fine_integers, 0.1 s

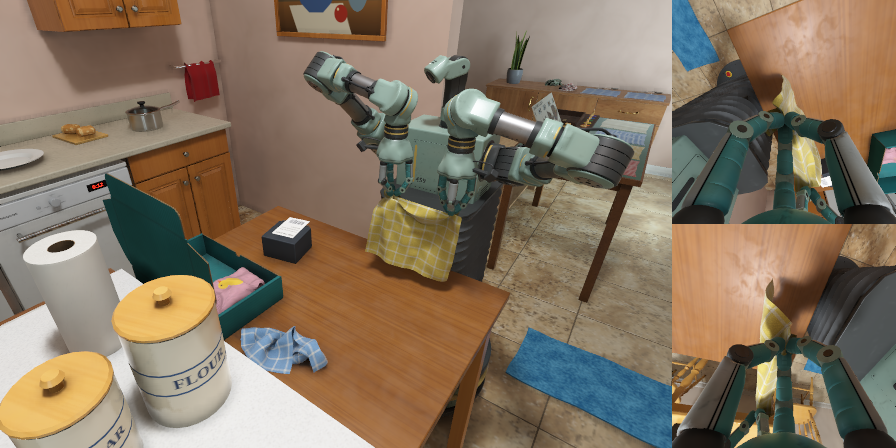R 359 -6 260, 0 0 -100, -97 25 0, 2, tips 0 -6 147, 6 7 146, -9 6 145. L 363 165 260, 0 1 -100, 98 22 0, 0, tips 0 9 147, 6 -4 146, -8 -3 147. Base. Camera 1215 463 710, -69 -53 -50, -61 80 -1
35901,-580,26029,-19257,24813,-11,154,0,-612,14651,618,692,14618,-932,568,14540,36252,16506,25987,-19588,-24525,-96,42,0,905,14684,630,-398,14634,-765,-273,14672,0,0,0

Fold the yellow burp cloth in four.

35907,-601,26011,-19252,24814,-23,3912,0,2387,12409,-2678,-1533,11347,2458,-1392,11494,36238,16509,25982,-19592,-24526,-106,4315,0,-2155,12502,-2890,1664,11176,2936,1719,11195,5,1,-4
